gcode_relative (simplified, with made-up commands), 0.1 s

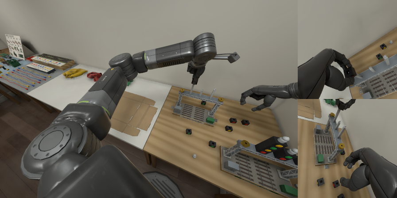R 629 -101 191, -6 5 -100, 38 92 2, 31, tips 14 23 124, 24 70 125, 6 70 125, -10 40 66, -22 39 59. L 584 163 252, -1 -1 -100, -95 -30 1, 22, tips 15 -28 125, 24 -64 126, 6 -65 125, -10 -43 56, -22 -42 51. Base. Head 40 43. Camera 92 53 588, 50 47 -73, 64 -77 -5

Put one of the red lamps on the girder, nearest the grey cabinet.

T1 G91 G1 X0.0 Y0.0 Z0.0 A0.0 B0.0 C0.0 S31.7
T2 G91 G1 X0.0 Y0.3 Z-13.9 A0.0 B0.0 C0.0 S6.6
